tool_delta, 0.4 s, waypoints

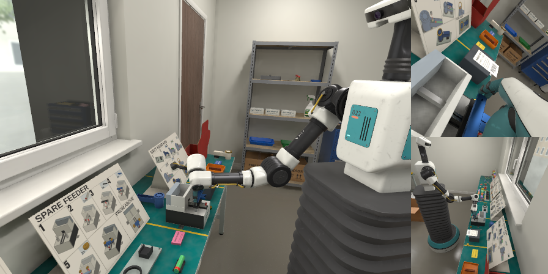R -9 539 928, 1 100 2, 24 -2 97, 95, tips 14 -7 124, 24 102 125, 6 103 125, -10 43 56, -22 42 51. Base. Camera 1424, 1 27 96, 100 -4 0

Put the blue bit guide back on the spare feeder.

R500500506500500500486t502518503i500492502m500492501r500500500l501500501 B500500500
